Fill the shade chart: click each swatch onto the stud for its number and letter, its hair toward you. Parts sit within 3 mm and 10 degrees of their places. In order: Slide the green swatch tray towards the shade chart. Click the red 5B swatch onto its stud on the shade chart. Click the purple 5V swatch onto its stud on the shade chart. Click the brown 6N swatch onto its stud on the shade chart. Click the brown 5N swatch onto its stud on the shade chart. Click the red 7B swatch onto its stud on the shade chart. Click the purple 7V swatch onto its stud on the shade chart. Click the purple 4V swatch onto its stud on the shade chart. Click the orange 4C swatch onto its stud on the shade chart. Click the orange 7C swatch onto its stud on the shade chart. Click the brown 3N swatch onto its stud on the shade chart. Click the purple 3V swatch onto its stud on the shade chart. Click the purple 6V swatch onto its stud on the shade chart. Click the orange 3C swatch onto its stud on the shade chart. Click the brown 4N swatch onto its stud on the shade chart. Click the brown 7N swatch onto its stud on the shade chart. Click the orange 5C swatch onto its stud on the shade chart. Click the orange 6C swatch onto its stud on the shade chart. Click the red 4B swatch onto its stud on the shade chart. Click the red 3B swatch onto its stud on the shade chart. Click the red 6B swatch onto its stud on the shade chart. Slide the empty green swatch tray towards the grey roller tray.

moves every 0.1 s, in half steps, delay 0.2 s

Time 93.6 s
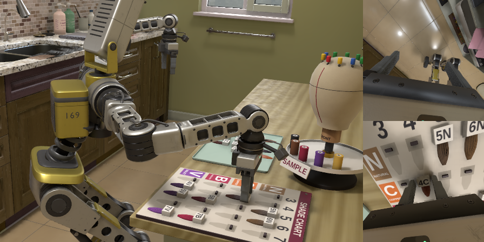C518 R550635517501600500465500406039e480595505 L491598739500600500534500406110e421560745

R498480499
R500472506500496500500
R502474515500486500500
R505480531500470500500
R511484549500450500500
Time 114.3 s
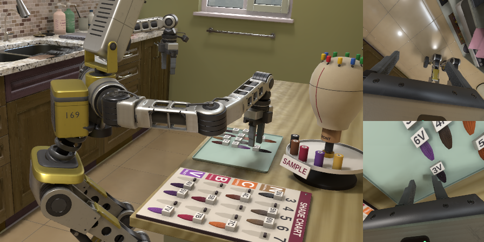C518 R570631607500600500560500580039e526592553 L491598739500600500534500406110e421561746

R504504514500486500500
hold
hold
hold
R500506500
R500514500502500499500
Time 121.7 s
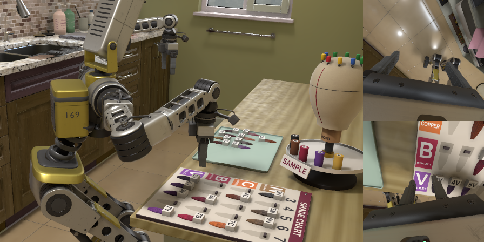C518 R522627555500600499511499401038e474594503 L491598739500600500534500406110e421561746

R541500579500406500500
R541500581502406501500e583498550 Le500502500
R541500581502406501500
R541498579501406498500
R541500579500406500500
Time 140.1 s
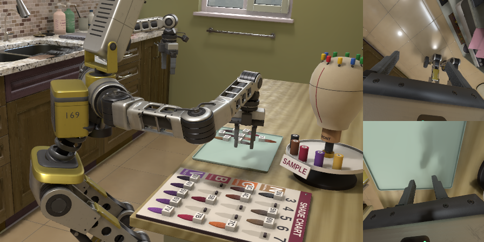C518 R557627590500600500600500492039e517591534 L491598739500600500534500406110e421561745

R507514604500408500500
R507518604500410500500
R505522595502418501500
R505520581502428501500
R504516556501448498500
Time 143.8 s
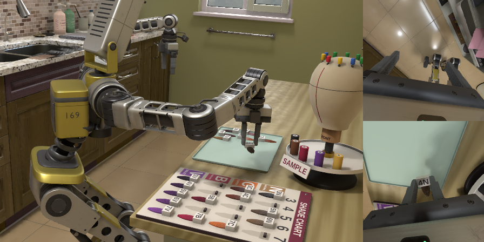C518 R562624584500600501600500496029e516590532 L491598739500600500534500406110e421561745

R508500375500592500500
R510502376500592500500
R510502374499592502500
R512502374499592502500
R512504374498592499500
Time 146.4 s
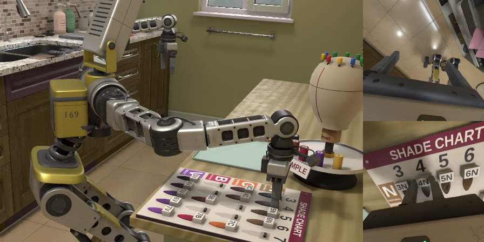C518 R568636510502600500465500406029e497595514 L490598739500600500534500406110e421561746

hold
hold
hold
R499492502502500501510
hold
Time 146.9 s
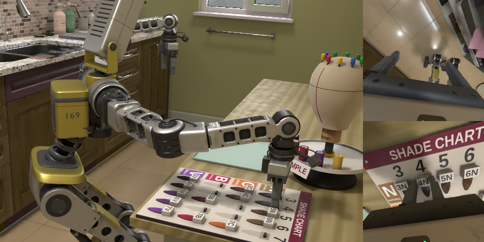C518 R568636510501600500465500406029e497595514 L491598739500600500534500406110e421561745

hold
hold
R501500498499500502500
R500486500
R499474502e503488505
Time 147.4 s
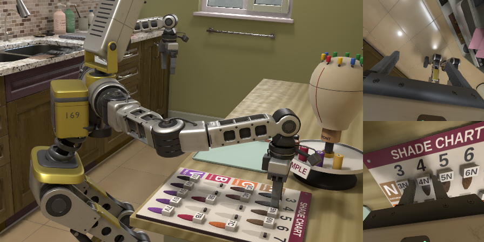C518 R568635510501600501465501406039e497595514 L491598739500600500534500406110e421561745

R498474514
R495480530
R491484560
R487486586500502500500
R484490610
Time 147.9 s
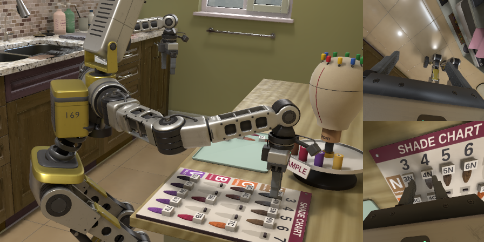C518 R568629515500600500465500406039e498593514 L491598739500600500534500406110e421561745

R482494624
R482496632502502501500
R481500634
R482502632e537494530
R482500632500502500500e540486535
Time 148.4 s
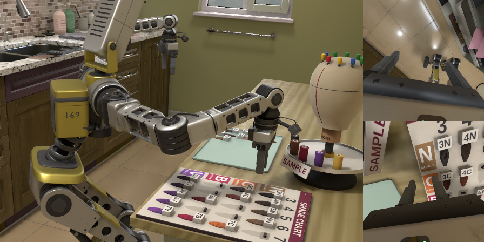C518 R563627546501600500464500407039e500593516 L491598739500600500534500406110e421561745

R482498632e546488543
R482498632502502501500
R482500630501502502500
R482502630
R482504632502502501500
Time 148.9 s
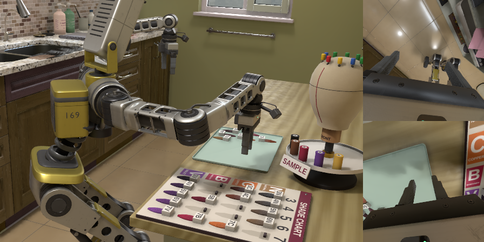C518 R558627582500600500462500407039e511591526 L491598739500600500534500406110e421561745

R480508632
R480512630500502500500
R483518628500502500500
R484520616e527494591
R486520598
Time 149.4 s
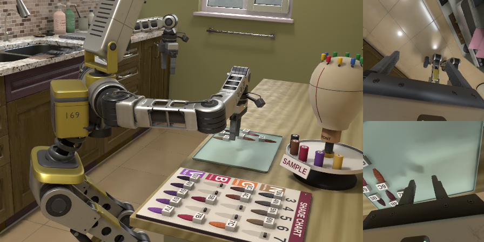C518 R552629617500600500461500408039e525590549 L491598739500600500534500406110e421561745

R492514571502502499500
R495512544
R499506518
R499502504500500500500
hold
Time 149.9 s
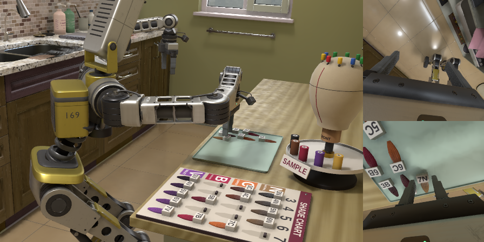C518 R549633637500600500460500408039e529590568 L491598739500600500534500406110e421561745

R500500500
hold
R502506499
R502514499
R502520499
R501520498
R500512500
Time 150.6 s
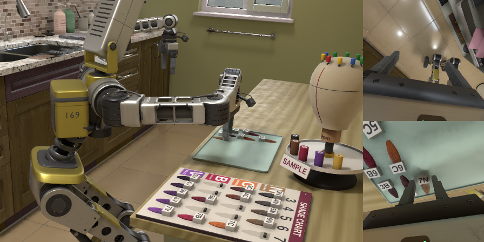C518 R549635637500600500460500408039e530591568 L491598739500600500534500406110e421561745

R500504500
hold
hold
R500500500498502499461
hold
R500500500500500500500
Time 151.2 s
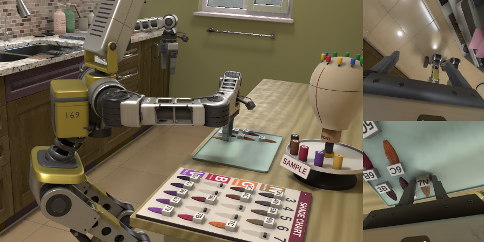C518 R550637637500600500460500408039e530592568 L491598739500600500534500406110e421561745

hold
R500490500
R500474500
R502462494
R504460480
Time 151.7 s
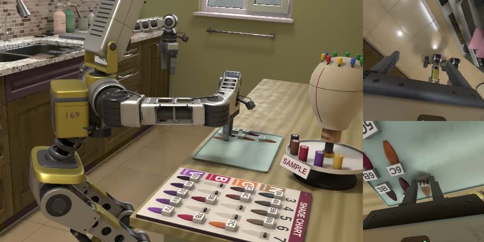C518 R549637637500600500459500409029e530592568 L491598739500600500534500406110e421561745

R511462457
R517468430
R520474406500498500500
R521484385
R522492377
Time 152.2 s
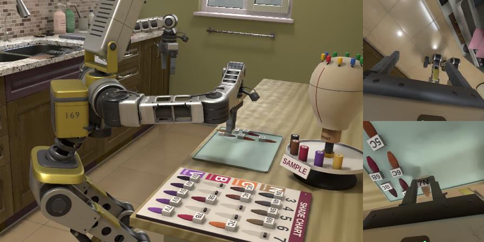C518 R552627628500600500459500409029e528588562 L491598739500600500534500406110e421561745

R520496375
R519498374498498499500
R517500374
R514502375499498502500
R512500374
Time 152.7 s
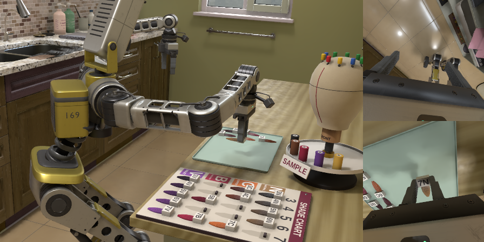C518 R558624596501600500461500408029e519589538 L491598739500600500534500406110e421561745

R510500374
R508500373499498498500
R506500373
R502500373
R500500373
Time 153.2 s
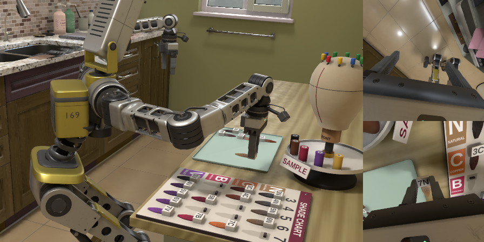C518 R561624562500600500462500408029e506592521 L491598739500600500534500406110e421561745

R500500373500498500500
R496500374
R493500375
R489500374498498499500
R489500374
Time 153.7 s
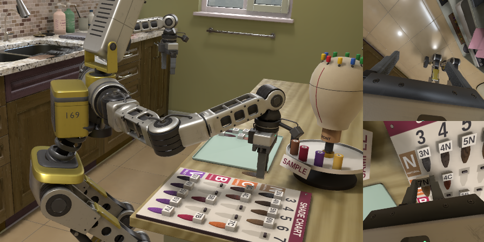C518 R561624527500600501463501407029e495594512 L491598739500600500534500406110e421561745

R487502373
R485504375498498499500
R483504382
R485504395
R488504419
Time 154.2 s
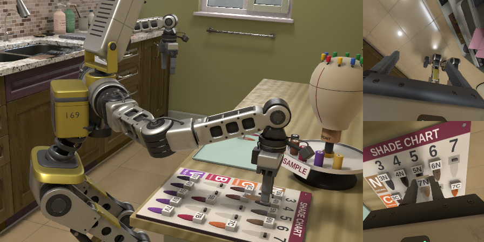C518 R558625493500600501464501407029e492593511 L491598739500600500534500406110e421561745

R493502448
R498500472
R501498490
hold
R502500501
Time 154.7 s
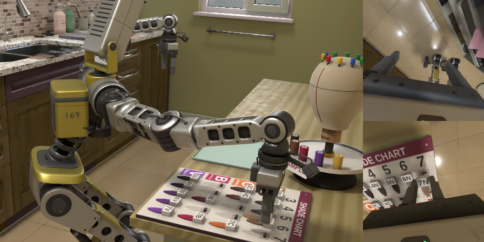C518 R554626474500600500464501407029e498590515 L491598739500600500534500406110e421561745

R502500501500498500500
hold
hold
R500516500
R500534500
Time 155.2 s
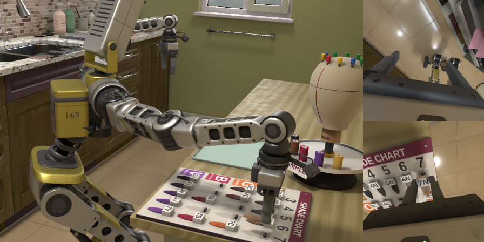C518 R555626473500600500465500406029e499590515 L491598739500600500534500406110e421561745

R500538500
R500534500
R500530500
R500530500
R500540500
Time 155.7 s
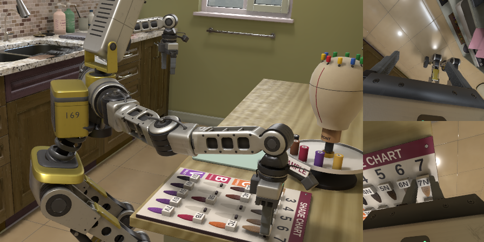C518 R555634473500600500465500406029e496593513 L491598739500600500534500406110e421561745

R500550500
R500530500
R500506500
R506512495500500500500
hold
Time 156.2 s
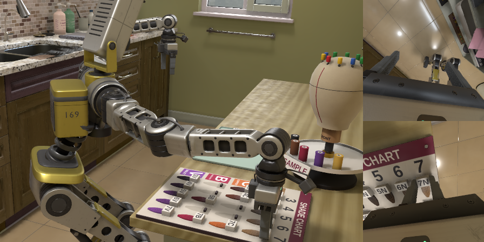C518 R555636473502600499465500406029e494594512 L490599739500600500534500406110e421561746

hold
hold
hold
R506506495
R506502495
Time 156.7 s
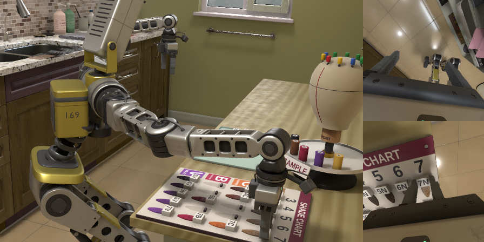C518 R555636473502600499465500406029e494594512 L490598739500600500534500406110e421561746

R506498495
R506496495
hold
hold
R506496495499500498510
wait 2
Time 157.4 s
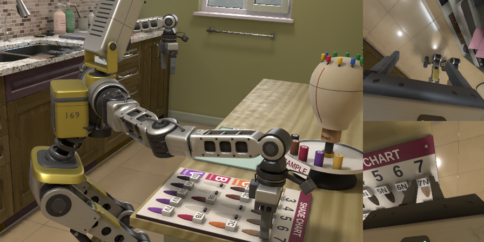C518 R555636473501600500465500406029e494594512 L490598739500600500534500406110e421561745

R502498501
R500490500
R500478500
R500474508500496500500
R500478521500488500500
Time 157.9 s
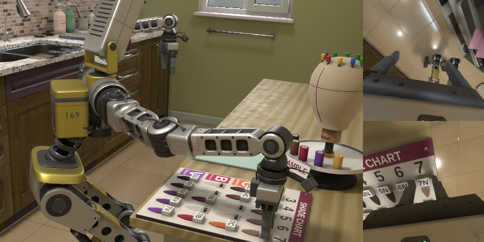C518 R555634473502600499465500406039e495594512 L491598739500600500534500406110e421561745

R504484543500476500500
R506490573500460500500
R505492602500446500500
R504496620500434500500
R505498631500428500500
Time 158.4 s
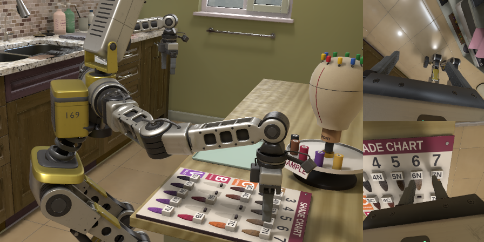C518 R556629485503600499488500401039e491594510 L491598739500600500534500406110e421561745

R506500633500428500500
R508500634499428502500
R508500636501426502500
R508500636502426501500
R508502634500428500500e539498524
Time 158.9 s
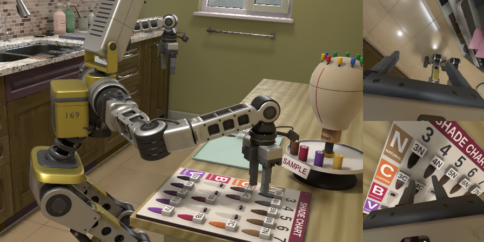C518 R557628520503600499551498414039e487595508 L491598739500600500534500406110e421561745

R508502634500428500500e549498531
R509500632500428500500e556498537
R507500631500428500500e562500545
R507500631500428500500e564500552
R513500631500428500500e569500564
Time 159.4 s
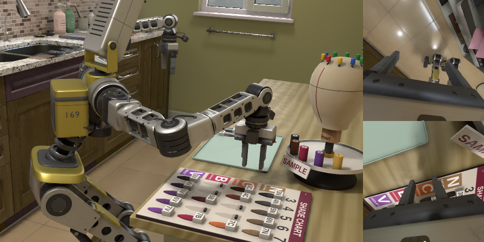C518 R559629555502600500594498465039e499595515 L491598739500600500534500406110e421560746

R523500628500428500500e571496577
R533500627500428500500
R542500625500428500500
R545504624500428500500
R545506622498428499500
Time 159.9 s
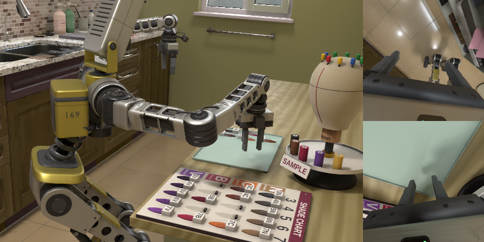C518 R564629587501600501597498525039e518594534 L491598739500600500534500406110e421561746

R547510622498428499500
R549516623500428500500
R545522616501432498500
R541522602499440498500
R533518579499454498500
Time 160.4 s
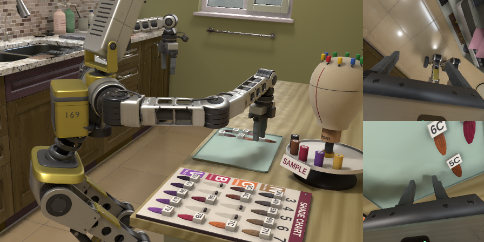C518 R577631624499600500554500584039e530592567 L491598739500600500534500406110e421560746

R524512553501468498500
R513508527501482498500
hold
hold
R502500499
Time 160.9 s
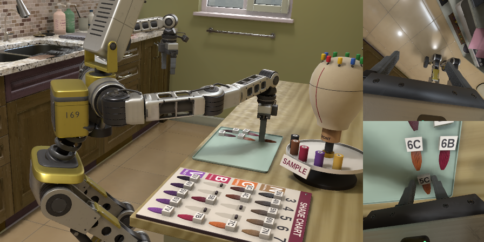C518 R583635640501600499524500597039e528591593 L491598739500600500534500406110e421560746

hold
hold
R499500502
R499500504501500502500
R499508504
R499516502
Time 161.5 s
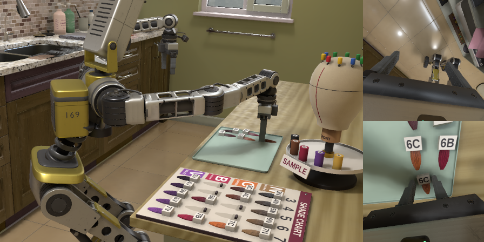C518 R583635640501600500524500597039e528591594 L491598739500600500534500406110e421560746

R500514500
hold
hold
R500500500500500500461
hold
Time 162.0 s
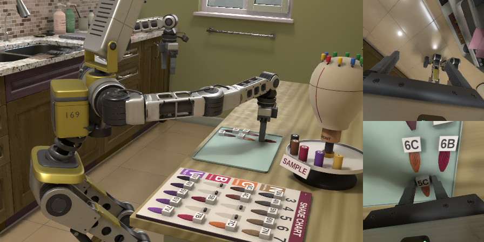C518 R583637640500600500524500597039e528592594 L491598739500600500534500406110e421560746

hold
hold
R500498500
R500482500
R501466498500502500500
R495460488500510500500
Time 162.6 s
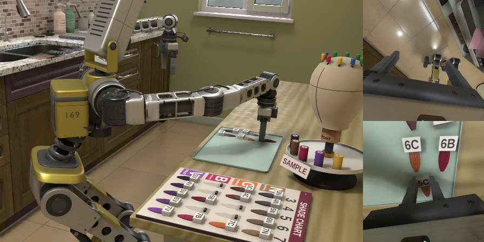C518 R583637640500600500525500597029e528592594 L491598739500600500534500406110e421560746

R488462471500520500500
R479466444500540500500
R470472418500558500500
R460480394499572502500
R454488382499582502500e487498361
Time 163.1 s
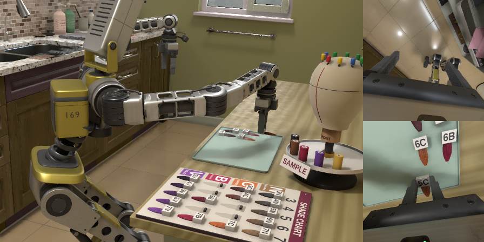C518 R580627631501600500545500589029e529588585 L491598739500600500534500406110e421560746

R453494378499588502500e471496360
R451498377501588502500
R451502377501588502500
R453502376499588502500
R458500375499588502500
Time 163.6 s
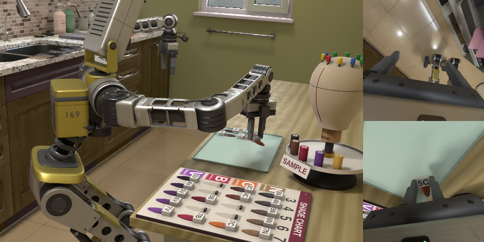C518 R569624603500600500591499540029e525589549 L491598739500600500534500406110e421560746

R463502372499588502500
R467502371499588502500
R471500373499586502500
R473500373500586500500
R471500373498586499500
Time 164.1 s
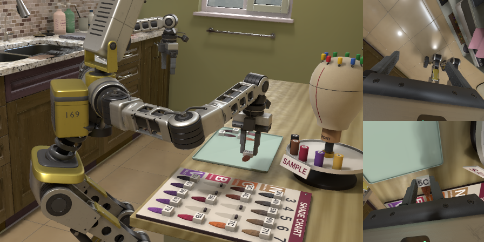C518 R558625566500600501589500453029e508592522 L491598739500600500534500406110e421560746

R471500373498586501500
R473502373499586502500
R473504373500588500500
R472504375498586499500
R473504386498576499500
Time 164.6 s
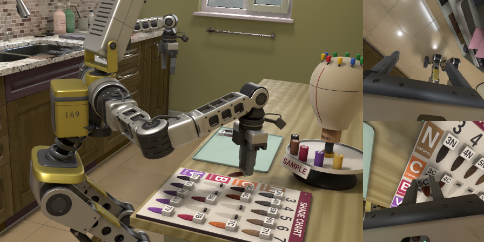C518 R550625531500600501527501404029e488594509 L491598739500600500534500406110e421560746

R476504403500566500500
R485504431500548500500
R492504458498528501500
R497502482498512501500
hold
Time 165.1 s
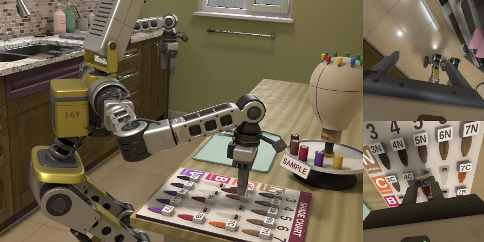C518 R545626506500600501468501405029e476594504 L491598739500600500534500406110e421560746

R500500500
hold
R500502500
R502516501
R504532501501500498500
R504536501
R502532501
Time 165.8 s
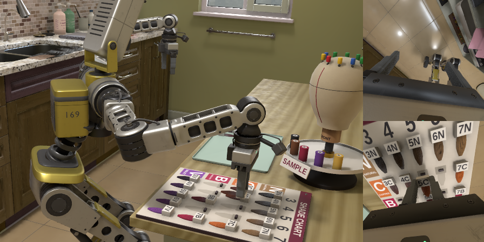C518 R544628505500600500465500406029e476594504 L491598739500600500534500406110e421560746

R500528500e497506497
R500528500e497506497
R500536500e494502498
R500544500e495500496
R500526500e498504499
